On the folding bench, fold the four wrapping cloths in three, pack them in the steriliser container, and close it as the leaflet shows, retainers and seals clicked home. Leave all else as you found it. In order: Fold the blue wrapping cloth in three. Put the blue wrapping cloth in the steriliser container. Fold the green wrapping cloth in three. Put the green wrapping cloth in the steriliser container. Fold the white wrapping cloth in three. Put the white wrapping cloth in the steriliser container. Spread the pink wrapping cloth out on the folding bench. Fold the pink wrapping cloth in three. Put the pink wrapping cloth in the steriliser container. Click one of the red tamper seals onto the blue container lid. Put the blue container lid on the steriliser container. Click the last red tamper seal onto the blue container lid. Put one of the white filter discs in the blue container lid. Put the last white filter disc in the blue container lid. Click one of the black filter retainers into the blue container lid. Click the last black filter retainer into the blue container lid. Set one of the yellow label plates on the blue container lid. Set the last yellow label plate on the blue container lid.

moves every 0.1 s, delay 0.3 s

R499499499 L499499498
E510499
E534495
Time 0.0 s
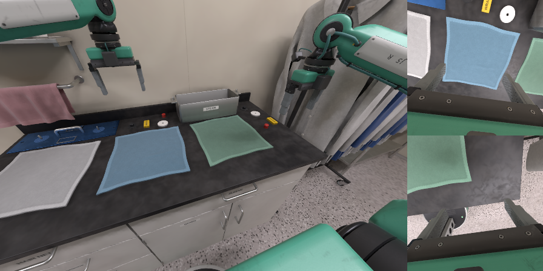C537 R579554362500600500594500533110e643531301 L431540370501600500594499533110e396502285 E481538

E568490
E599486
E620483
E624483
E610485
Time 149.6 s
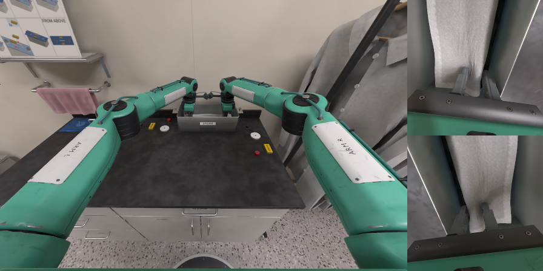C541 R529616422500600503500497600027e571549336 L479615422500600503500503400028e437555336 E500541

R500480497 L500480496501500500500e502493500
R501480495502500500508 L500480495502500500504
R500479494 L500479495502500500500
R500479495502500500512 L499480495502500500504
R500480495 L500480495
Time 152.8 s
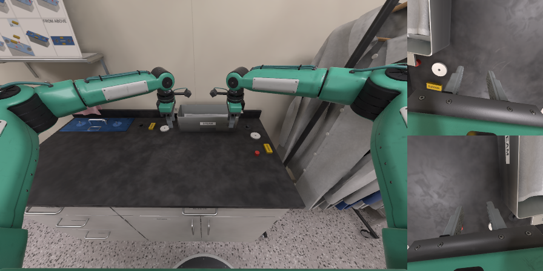C541 R531599387501600506500494600044e603530325 L459598387500600506500506400045e389541323 E500541

hold
R500498498
L500498499
hold
hold
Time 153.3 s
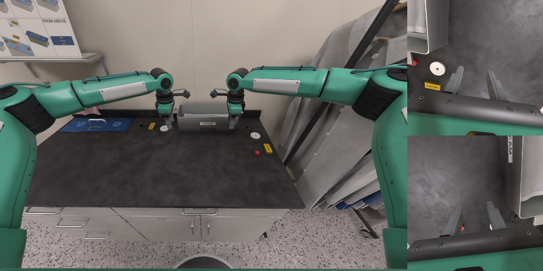C541 R531599387501600505500495600044e603530325 L459598387500600506500506400045e389541323 E500541

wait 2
B500503500
B500509500
B500515500
B500521500
B500527500
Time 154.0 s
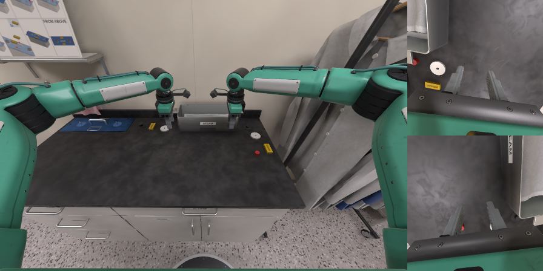C541 R531599387500600505500495600044e602530325 L459598387500600506500506400045e388541323 E500541

B501533499
B501539499
B500544500
B500548500
B501553500
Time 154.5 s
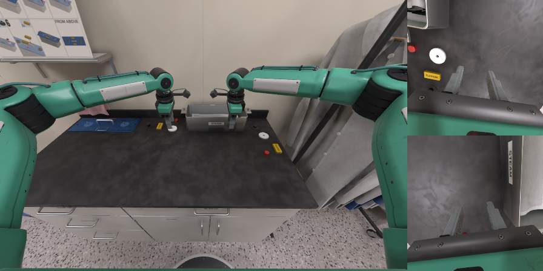C541 R531599387500600505500495600044e602530325 L459598387500600506500506400045e388541323 E500541

B501557499
B500561499
B500565499
B501567500
B501570500
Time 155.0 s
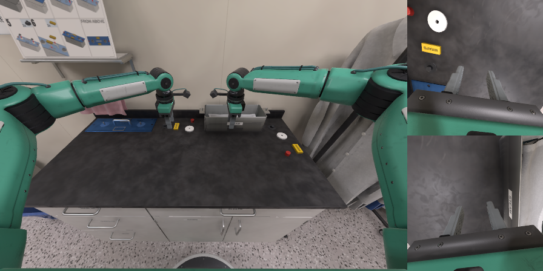C541 R531599387500600505500495600044e602530324 L459598387500600505500505400045e389541322 E500541

B501572500
B500574499
B500573499
B501574499
B501574500
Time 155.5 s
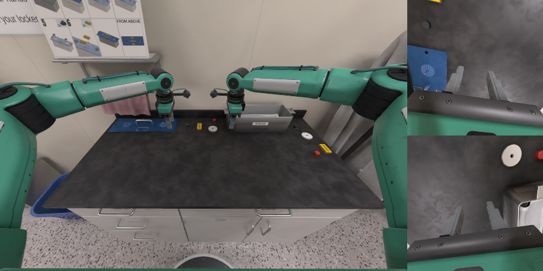C541 R531599387501600505500495600044e603530324 L459598387500600505500505400045e389541322 E500541

B501573500
B501571499
B501569499
B500567500
B500565500
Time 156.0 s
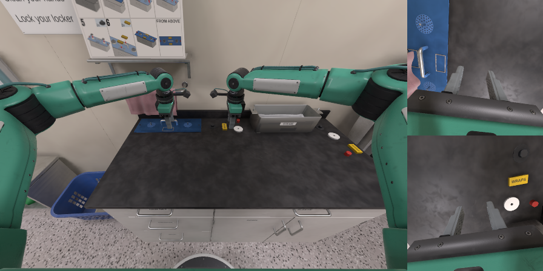C541 R532599387501600505500495600044e603530325 L459598387500600506500506400045e390541323 E500541

B500562499
B501557499
B501553500
B501548500
B500543500
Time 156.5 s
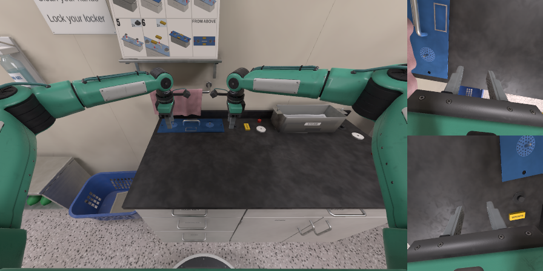C541 R532599387501600505500495600044e603530325 L459598387500600506500506400045e390541323 E500541

B500539500
B500533499
B500527499
B500521500
B500515500
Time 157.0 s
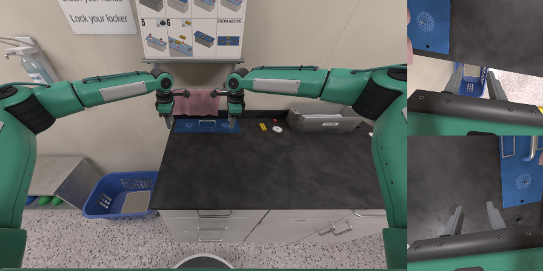C541 R532599387501600505500495600044e603530325 L459598387500600506500506400045e390541323 E500541

B500509500
hold
hold
hold
hold
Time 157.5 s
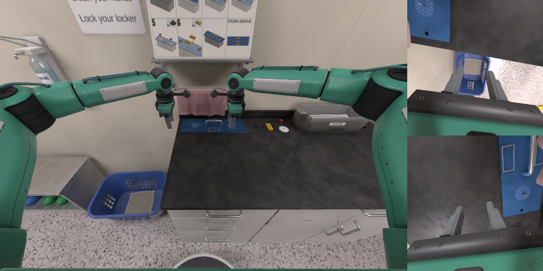C541 R532599387501600505500495600044e603530325 L459598387500600506500506400045e390541323 E500541

L499499499
hold
hold
hold
R502500503501503507500 L499501504501497494500
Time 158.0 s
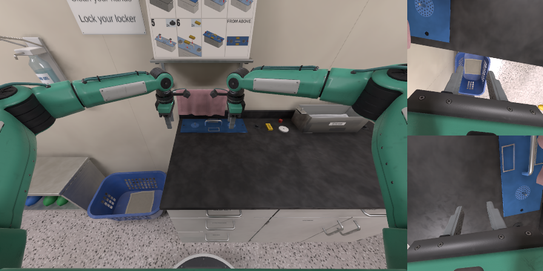C541 R531599387501600505500495600044e603530325 L459598387500600506500506400045e389541323 E500541

R504502508501505513500 L497502509501495487500
R505503511502506516500 L496503512501494484500
R504502511502506516500 L497503512501494484500
R504502510502506516500 L497503511501493484500
R505502510502506515500 L497502511502493485500
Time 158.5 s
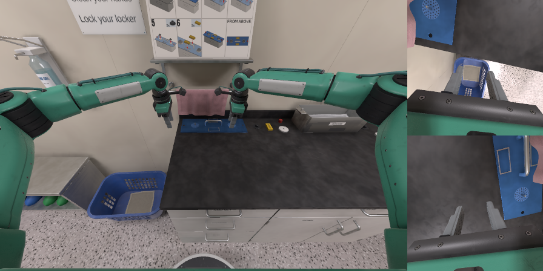C541 R532600390486599507507494600044e609535323 L458599391515599507507506400045e384545321 E500541

R504502509501506515500e515518494 L497502511502494485500
R504501510501506516500e514518494 L497502512501494484500
R504501510502506516500e514518493 L497502512501494484500
R505501511502506516500 L497502512501494484500
R505501510502506516500 L496501512502494484500
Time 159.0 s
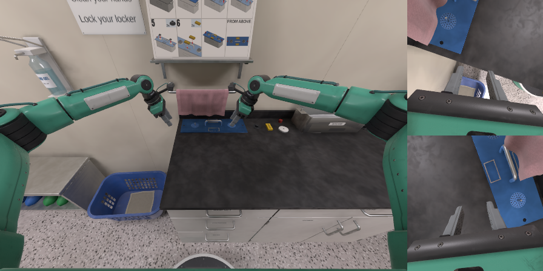C541 R534602396459590512520496598044e619545319 L456601398541590513521504402045e377555317 E500541

R505500511502506515500 L496501512502494485500e493516493
R502501511504506514500 L499503512504494486500e495515495
R499502512506506514500 L502503512506494486500
R498504512507506513500 L504503512506494486500
R498502513507506513500 L504502513506493487500
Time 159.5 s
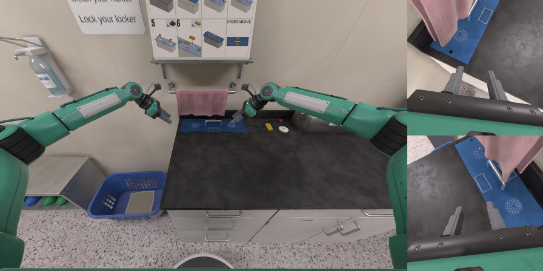C541 R536603403437575522532499595044e626555315 L454602405563575522532501405045e372563313 E500541

R498503512507506513500 L503503513507493487500
R499502512507507514500 L503503513507494486500
R499502512507507514500e501524496 L503503513507494486500
R499502512507506513500 L503503513507493487500
R499502512507506513500 L502502512507493487500
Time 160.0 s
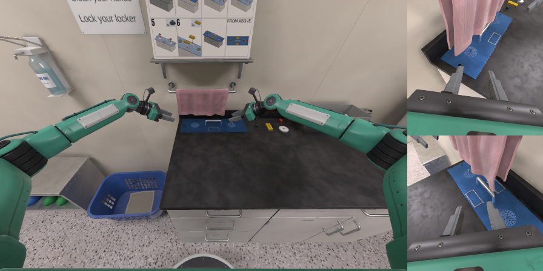C541 R535604410424554538543498590044e629567312 L456604413576553538544502410045e371575309 E500541

R499502512507506513500 L502502512507494487500
R499503512507507513500 L502502513507494487500
R500502511507506512500 L502502512506494487500
R501501506504504508500 L500501506504496492500
L500499501
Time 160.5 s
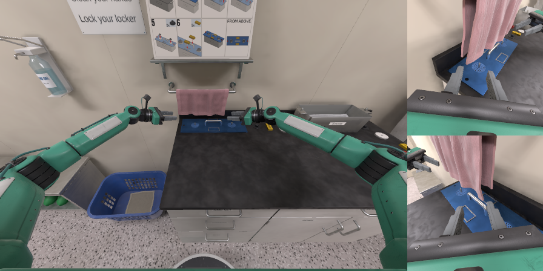C541 R535606417420529552554499584044e628583309 L457605420580529553554501416045e373589307 E500541

R500497499
hold
hold
hold
L500499499
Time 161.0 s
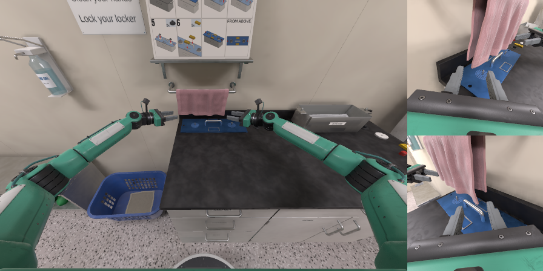C541 R535606419420521556557500582044e626589308 L457606422580521556557500418045e375595306 E500541

R500499500 L501500499
hold
L500499499
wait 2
R494501502501500500500 L505500502e506499505
R489502506 L509501506e511500509
R486503508 L511502508500500499500e514502511
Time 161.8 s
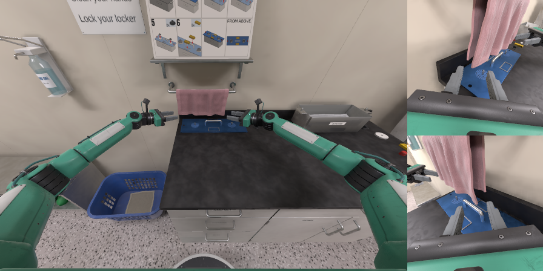C541 R535606420420521556557500582044e626589308 L457606422580521556557500418045e375595306 E500541

R487502508 L511503508
R487502507 L511502507
R487502507 L512501506
R487502507 L511502507
R488502507 L511502507
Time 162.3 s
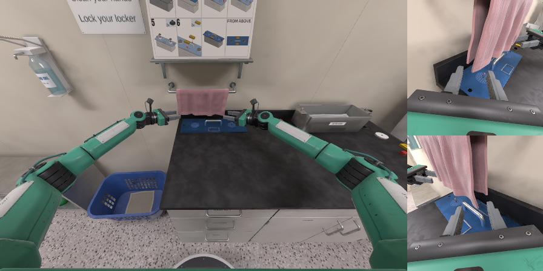C541 R529608423420521556557500582044e620591312 L462608426580520556557500418045e381595310 E500541

R492501504 L506501504
hold
hold
hold
hold
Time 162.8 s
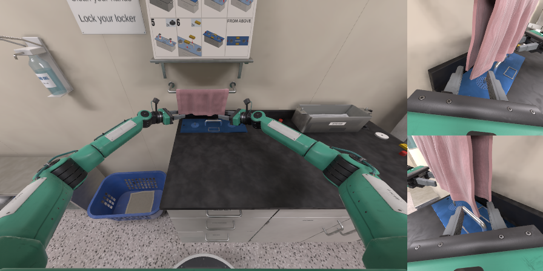C541 R523610427420521556557500582044e615592315 L467609430580520556557500418045e385596313 E500541

hold
hold
R500498499500500500489 L500498499500500500489
hold
hold
